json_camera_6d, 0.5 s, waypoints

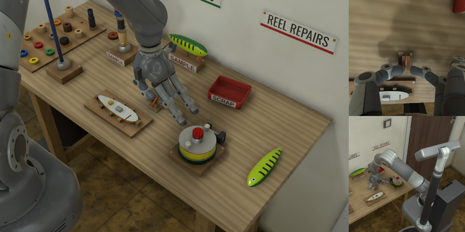R -51 -43 1174, 6 73 68, 76 40 -50, 15, tips 0 -20 158, 30 117 164, 0 17 160, -30 122 159. Camera 830, -1 -70 -71
{"arm": {"position": [-0.051, -0.043, 1.174], "rotation": [0.644, -0.550, 0.532, 0.763, 0.405, -0.505], "gripper": 0.015, "thumb": [0.000, -0.020, 0.158], "index": [0.030, 0.117, 0.164], "middle": [0.000, 0.017, 0.160], "ring": [-0.030, 0.122, 0.159]}}

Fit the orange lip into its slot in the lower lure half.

{"arm": {"position": [-0.051, -0.043, 1.174], "rotation": [0.644, -0.550, 0.532, 0.762, 0.405, -0.505], "gripper": 0.004, "thumb": [0.000, -0.015, 0.158], "index": [0.030, 0.125, 0.157], "middle": [0.000, 0.012, 0.160], "ring": [-0.030, 0.126, 0.156]}}
